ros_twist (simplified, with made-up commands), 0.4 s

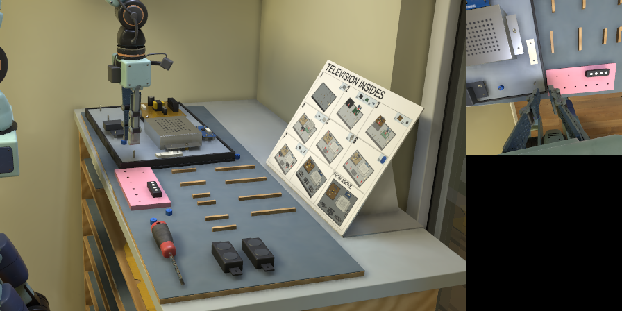R 358 13 106, 0 1 -100, 15 -99 -1, 22. Base. Camera 57 -1533 644, 32 88 -35, 95 -32 4

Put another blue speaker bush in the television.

twist: {linear: {x: -0.011, y: -0.236, z: -0.001}, angular: {x: 0.01, y: 0.01, z: -0.13}}
gripper: {position: 0.022}
cmd_vel: {linear: {x: 0.000, y: 0.000}, angular: {z: 0.000}}
